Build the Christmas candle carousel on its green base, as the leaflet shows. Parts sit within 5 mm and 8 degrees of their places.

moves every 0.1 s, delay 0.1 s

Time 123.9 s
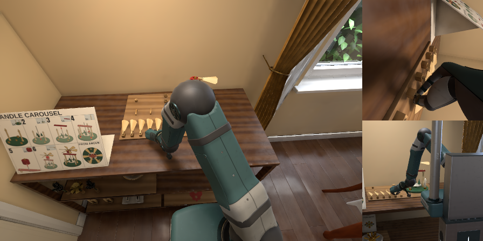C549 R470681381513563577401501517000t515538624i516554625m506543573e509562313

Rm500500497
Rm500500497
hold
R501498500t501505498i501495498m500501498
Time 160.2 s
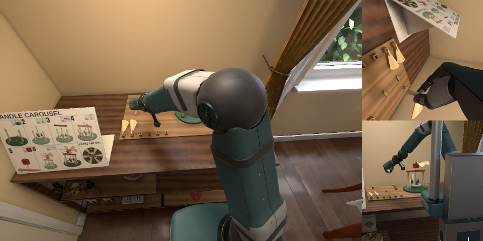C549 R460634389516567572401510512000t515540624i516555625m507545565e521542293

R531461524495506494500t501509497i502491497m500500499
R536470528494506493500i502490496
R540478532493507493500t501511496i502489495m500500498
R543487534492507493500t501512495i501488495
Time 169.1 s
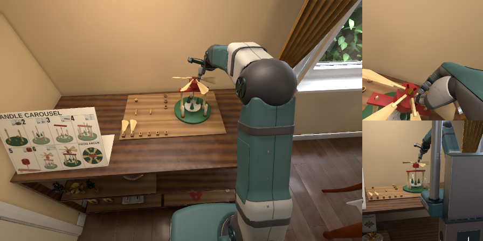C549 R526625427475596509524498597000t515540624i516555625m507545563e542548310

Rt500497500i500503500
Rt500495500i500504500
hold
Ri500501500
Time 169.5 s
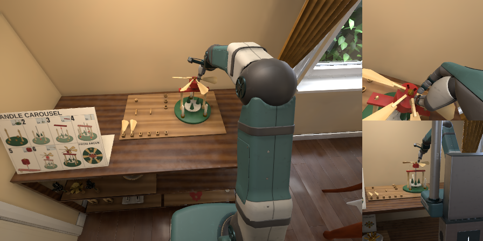C549 R526626427475596509524498597000t515537624i517559625m507545564e542548310

Rt500497500
R500499500
R500495500t501497501
R500490500t500495501i499503501m500500502
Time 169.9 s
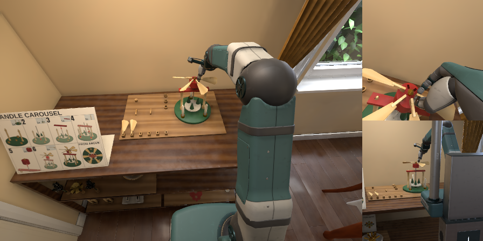C549 R526625427475596509524498597003t515535624i517559625m507545564e542548310

R499481499501499500500t500497500i499503500m500499505
R495476497501498499500m500500504
R485483491502492496500m500499506
R476494486503487493500m500499505
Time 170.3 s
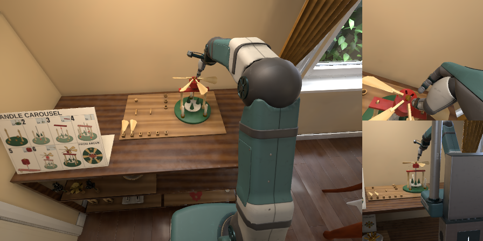C549 R524617426476597509521496598007t515531624i516562625m507544569e542546308

R471500483504485491500
R471501482504484491500m499500502
R470504482504484491500
R469506482504484492500
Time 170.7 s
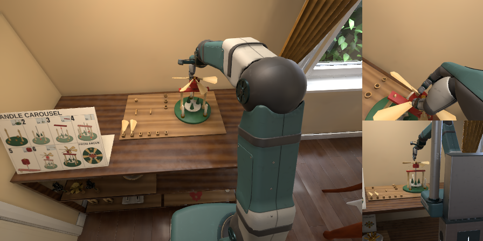C549 R513617419487599511497489599006t515531624i516562625m506543573e539543302

R470508482504485492500m500500501
R470511482505484492500
R470514482505484491500
R470516482505484492500
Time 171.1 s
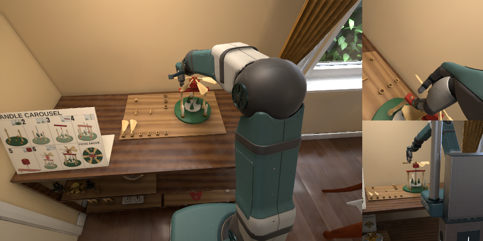C549 R501622411497599516472483595006t515531624i516562625m506543574e536541298

R470519482505485492500
R470521481506485492500
R470522481506485492500
R470522481506485492500
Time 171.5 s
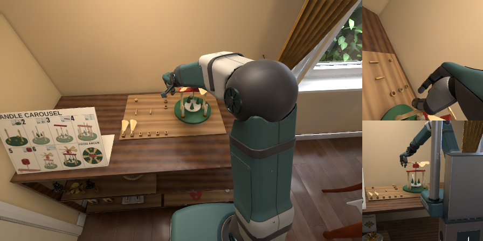C549 R489630404505597525449481584006t515531624i516562625m506543574e533541296

R471522482506485492500
R471523482507485492500
R471523481507485492500
R471523481507485492500
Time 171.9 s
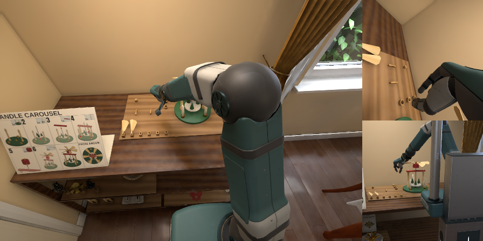C549 R477640396509593536429481567006t515531624i516562625m506543574e528542297

R471523481507485492500
R471523480508485493500
R471523480508485493500
R471523481508485493500
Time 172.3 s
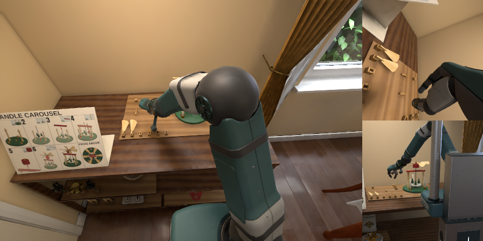C549 R465649389510586549413484547006t515531624i516562625m506543574e521545299

R471523481509485493500
R471523480509485493500
R472524480509486493500
R472524480509486494500
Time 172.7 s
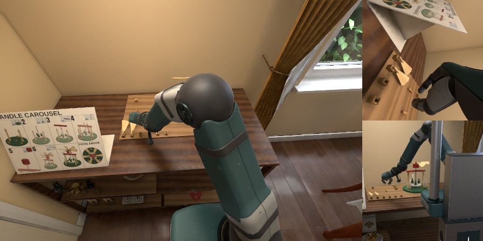C549 R452659381507578562404489524007t515531624i516562625m506543574e513550301

R472524480509486494500
R473523481510486494500
R477519484509488495500
R481515487506491496500
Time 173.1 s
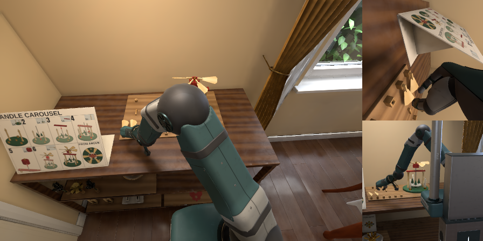C549 R441669374500567574400497503007t515531624i516562625m506543574e504556303

R487511490504494497500
R492506494503496499500
R496503497
hold
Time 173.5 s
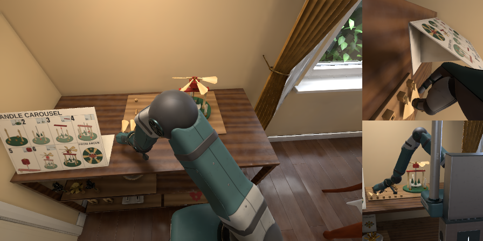C549 R436673371496563578400500495007t515531624i516562625m506543574e499561303

hold
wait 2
R500502502
R500504504
R500509509500501500500
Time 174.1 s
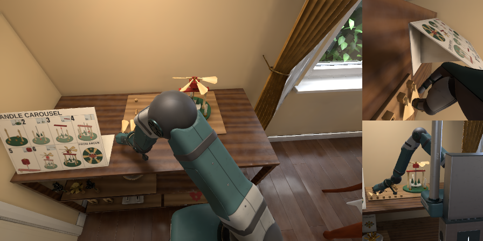C549 R436673371496563578400500495007t515531624i516562625m506543574e499561304

R500513512
R499513513500502500500
R500511512
R500508509500501500500
